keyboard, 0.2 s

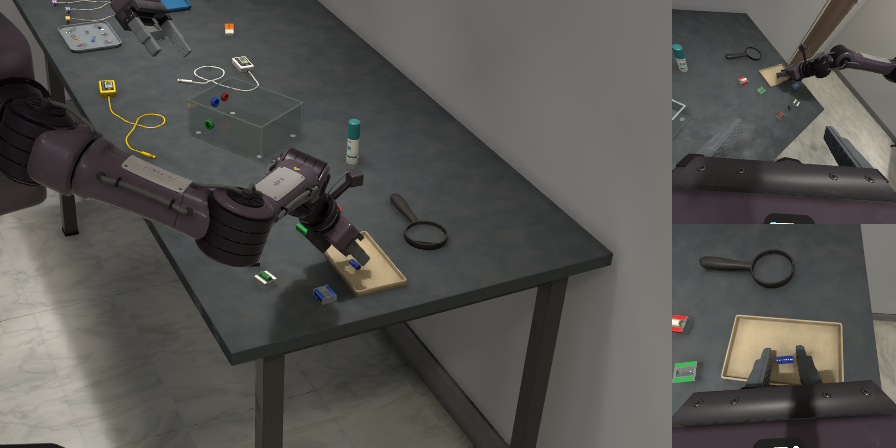R 86 1136 1662, 49 80 34, 57 0 -82, 31. L -269 863 1904, 61 60 -51, -34 -39 -86, 110. Camera 1172, 2 54 84, 100 -4 0

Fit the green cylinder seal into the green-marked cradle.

R> a17 r21 s6 q1 z6
